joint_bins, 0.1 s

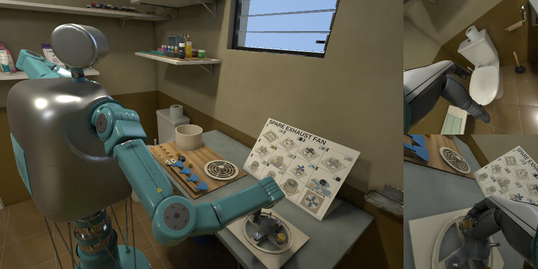R joints -14 58 29 86 86 -65 -47, 377 -562 45, -1 0 -100, 92 39 -1, 17, tips 15 32 124, 24 63 125, 6 63 124. L joints 28 112 -45 136 45 -48 86, 365 446 157, 0 0 -100, -91 -42 0, 96, tips 15 12 123, 21 -106 124, 4 -106 125. Torso joints 317. Base. Camera -194 -767 627, 69 59 -42, 66 -75 4

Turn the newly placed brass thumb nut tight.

123 121 130 145 93 131 183 6 128 128 128 128 128 128 128 128 128 128 128 128 128 128 128 128 255 128 128 128 128 128 128 128 128 128 128 128 128 128
